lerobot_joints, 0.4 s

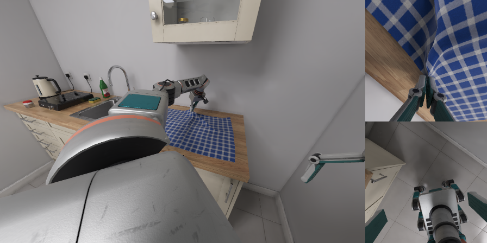R joints 118 5 -87 93 -102 115 -129, 417 44 1132, 0 0 -100, 0 -100 0, 144. L joints 100 66 -104 44 -136 95 -135, 529 874 967, -2 42 -91, -100 -6 -1, 2. Torso joints 281. Camera 88 82 1391, 35 78 -51, 91 -41 0
{"right_j1.pos": 118.1, "right_j2.pos": 5.2, "right_j3.pos": -87.1, "right_j4.pos": 92.8, "right_j5.pos": -101.5, "right_j6.pos": 114.8, "right_j7.pos": -128.9, "right_grip.pos": 100, "left_j1.pos": 100.1, "left_j2.pos": 65.8, "left_j3.pos": -104.2, "left_j4.pos": 44.3, "left_j5.pos": -135.6, "left_j6.pos": 95.4, "left_j7.pos": -134.5, "left_grip.pos": 2, "t1.pos": 281.1}

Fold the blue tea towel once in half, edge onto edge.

{"right_j1.pos": 118.1, "right_j2.pos": 5.2, "right_j3.pos": -87.1, "right_j4.pos": 92.8, "right_j5.pos": -101.5, "right_j6.pos": 114.7, "right_j7.pos": -128.8, "right_grip.pos": 100, "left_j1.pos": 109.1, "left_j2.pos": 77.2, "left_j3.pos": -101.4, "left_j4.pos": 60.5, "left_j5.pos": -137.9, "left_j6.pos": 104.5, "left_j7.pos": -124.4, "left_grip.pos": 0, "t1.pos": 281.2}
